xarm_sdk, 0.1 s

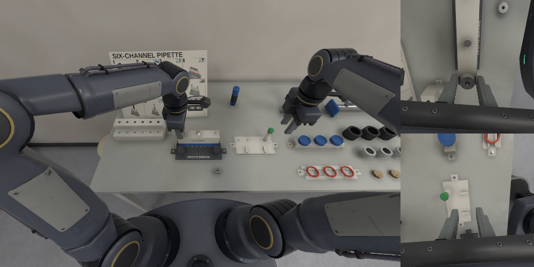R 340 -332 977, 0 0 -100, -100 9 0, 30. L 384 30 935, -1 0 -100, -98 18 1, 32. Base. Head -6 55. Camera 43 -8 1408, 56 -6 -82, -10 -100 0
right.set_servo_cartesian([340.5, -332.0, 976.5, 179.8, 0.1, -95.3])
right.set_gripper_position(231)
left.set_servo_cartesian([384.3, 29.7, 934.7, 179.7, 0.0, -100.3])
left.set_gripper_position(251)
base.move(0.0, 0.0, 0.0)
head.move(-5.6, 55.3)

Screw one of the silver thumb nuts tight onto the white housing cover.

right.set_servo_cartesian([340.6, -331.7, 976.7, 179.8, 0.1, -95.2])
left.set_servo_cartesian([384.2, 30.2, 935.2, 180.2, 0.0, -73.3])
left.set_gripper_position(150)
base.move(0.1, -0.1, 0.0)
